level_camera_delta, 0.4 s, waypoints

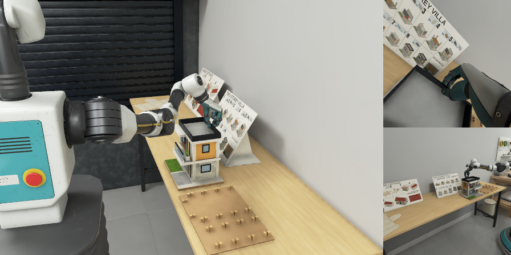R 90 556 1373, -5 100 -5, 94 7 33, 3, tips 15 39 125, 24 57 125, 7 56 125, -10 42 56, -22 42 51. Base. Camera 788, 0 38 92, 100 0 0

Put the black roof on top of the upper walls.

R500492500500500500526t500486500i500510501m500512500r500498504l501497504 B500501500
